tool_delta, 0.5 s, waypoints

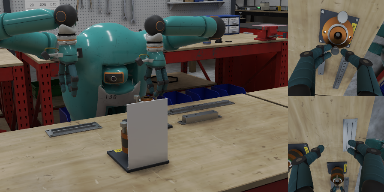R -245 294 1211, 0 100 -1, -45 1 89, 61, tips 0 -40 146, 12 38 147, -12 38 147. L 36 338 1348, 0 100 0, -58 0 82, 23, tips 0 21 146, 12 -19 147, -12 -19 146. Base. Camera 1320, 0 26 97, 100 2 0

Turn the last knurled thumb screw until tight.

R500500501500500500501t500499500i500500500m500501500 L502498500500500369501t500499500i500500500m500500500
